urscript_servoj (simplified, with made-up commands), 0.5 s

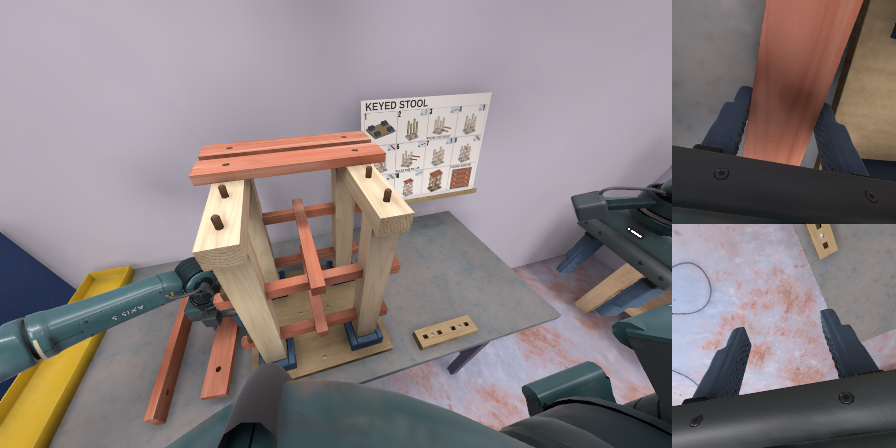R joints 87 118 -67 137 106 -103 -56, 200 -428 350, 0 -1 -100, 97 -24 0, 61. L joints 62 38 -90 91 -113 73 50, 454 179 49, 1 -1 -100, -11 -99 1, 52. Torso joints 395. Base. Head -15 41. Camera 111 -22 632, 73 -20 -65, -26 -97 0
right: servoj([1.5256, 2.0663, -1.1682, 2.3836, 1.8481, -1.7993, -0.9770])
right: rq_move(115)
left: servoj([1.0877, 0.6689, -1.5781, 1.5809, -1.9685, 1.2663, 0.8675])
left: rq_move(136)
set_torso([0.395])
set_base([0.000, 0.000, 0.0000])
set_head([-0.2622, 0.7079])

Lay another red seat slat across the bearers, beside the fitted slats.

right: servoj([1.5267, 2.0656, -1.1642, 2.3830, 1.8512, -1.8029, -0.9761])
left: servoj([1.2491, 0.8594, -1.4672, 1.8882, -1.7691, 1.4369, 0.9999])
left: rq_move(159)
set_torso([0.394])
